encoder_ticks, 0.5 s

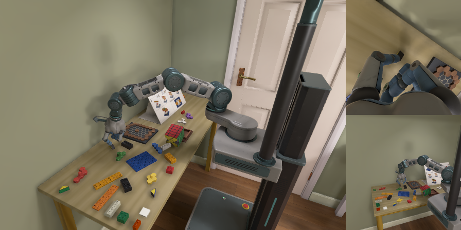R joints 20 -59 62 57 17 52 129, 687 233 41, 22 -6 -97, -26 -97 0, 34, tips 0 -26 158, -23 0 97, 0 26 157, 14 0 131. Torso joints 577. Base. Camera 29 945 701, 35 -81 -47, -91 -42 4
2275,1379,2753,2695,2247,2641,3519,34,0,-26,158,-23,0,97,0,26,157,14,0,131,577,0,0,2048

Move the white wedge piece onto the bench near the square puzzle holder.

2177,1575,2808,2562,2055,2808,3153,34,0,-27,158,-23,0,98,0,27,157,17,0,129,578,0,0,2048
